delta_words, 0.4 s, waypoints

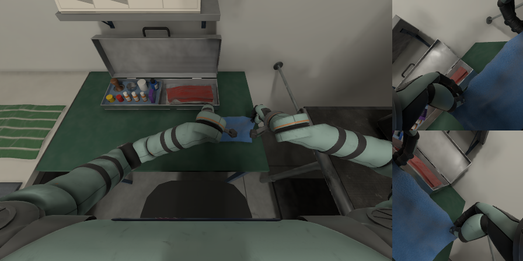R 230 450 287, 0 98 18, 0 -18 98, 0, tips 14 37 102, 14 49 105, 4 46 104. L 45 450 290, 0 98 17, 0 17 -98, 0, tips 14 -38 102, 19 -47 104, 3 -50 104. Base. Head 0 54. Camera 543, 0 88 47, 100 0 0

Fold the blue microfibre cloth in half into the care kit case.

R left 1 up 18 away 25 tipaway 3t502519491i502483493m500494497 L up 18 away 26 tipaway 3t502482491i498514494m501507497 B500500500
